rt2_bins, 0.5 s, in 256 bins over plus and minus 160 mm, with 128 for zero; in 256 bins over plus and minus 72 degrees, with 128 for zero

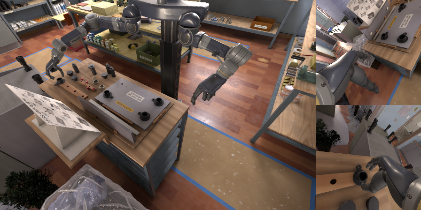R 568 -602 935, 1 0 -100, 73 -68 0, 52, tips 15 13 124, 24 80 126, 6 80 125, -10 40 66, -21 39 60. L 449 439 1068, 0 0 -100, -79 62 0, 96, tips 15 12 123, 23 -106 124, 6 -106 125, -10 -40 66, -22 -39 60. Base. Camera 1001 509 1605, -57 -34 -75, -48 88 -4

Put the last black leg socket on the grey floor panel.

0 130 130 109 128 128 128 152 128 133 128 128 121 128 128 123 128 128 128 128 128 128 128 128 128 128 128 128 128 0 128 128 128 128 128 128 128 128 128 128 128 128 128 128 128 128 128 128
